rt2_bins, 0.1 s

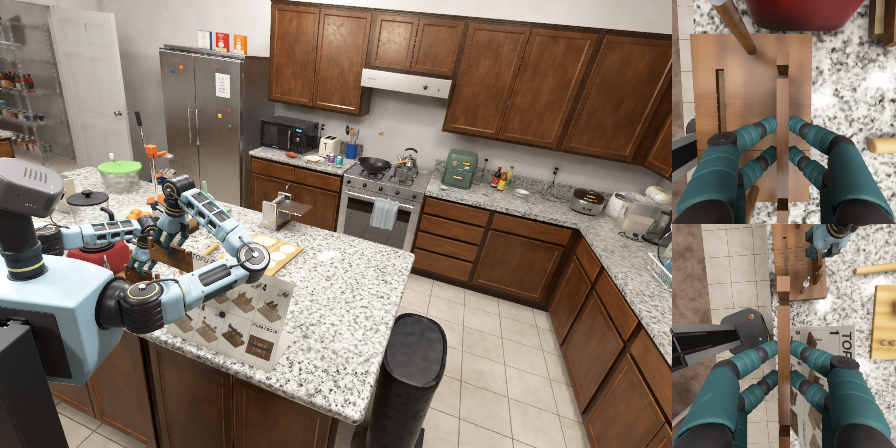R 402 -132 356, 8 24 -97, 94 -34 -1, 5, tips 19 -11 130, 19 11 130, -19 11 130, -19 -10 130. L 601 94 102, 7 25 -97, 96 -29 0, 6, tips 19 10 130, 19 -12 130, -19 -12 130, -19 10 130. Base. Camera -556 -642 964, 90 0 -43, 5 -99 12

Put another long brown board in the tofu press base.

0 128 128 128 128 128 128 255 128 128 128 128 128 128 128 128 128 128 128 128 129 129 128 128 128 128 255 128 128 128 128 128 128 128 128 128 128 128 128 128 128 128
